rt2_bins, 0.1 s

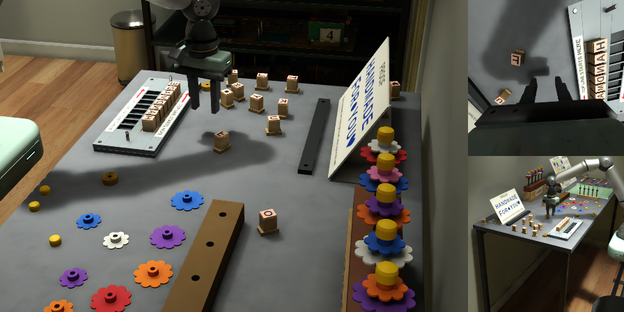R 572 148 72, 0 0 -100, -98 20 0, 37. Base. Camera 925 -948 668, -22 82 -53, 97 24 -3

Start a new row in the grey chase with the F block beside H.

0 134 120 128 128 128 170 169 128 128 128
